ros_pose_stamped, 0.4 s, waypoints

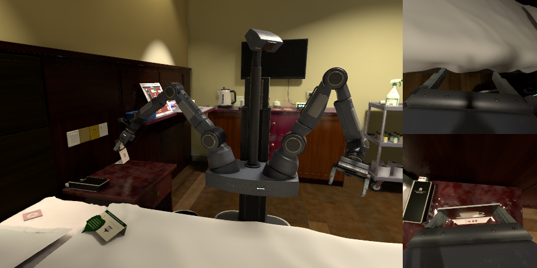R 11 -824 158, 11 -58 -81, -98 -19 0, 100. L 246 400 133, 72 -29 -63, -16 -95 26, 110. Base. Camera 1315 108 559, -94 -28 -21, -29 96 -1
right_pose: {position: {x: 0.0110, y: -0.8238, z: 0.1582}, orientation: {x: 0.733, y: -0.606, z: 0.238, w: 0.196}}
right_gripper: {position: 0.0997}
left_pose: {position: {x: 0.2463, y: 0.3996, z: 0.1327}, orientation: {x: 0.903, y: -0.023, z: 0.401, w: 0.152}}
left_gripper: {position: 0.1100}
base: {forward: 0.0000, left: 0.0000, turn_left: 0.000}

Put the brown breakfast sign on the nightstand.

right_pose: {position: {x: -0.1200, y: -0.9058, z: 0.1435}, orientation: {x: 0.684, y: -0.660, z: 0.222, w: 0.217}}
right_gripper: {position: 0.0958}
left_pose: {position: {x: 0.2461, y: 0.3995, z: 0.1329}, orientation: {x: 0.903, y: -0.023, z: 0.400, w: 0.152}}
base: {forward: -0.0001, left: 0.0000, turn_left: 0.000}
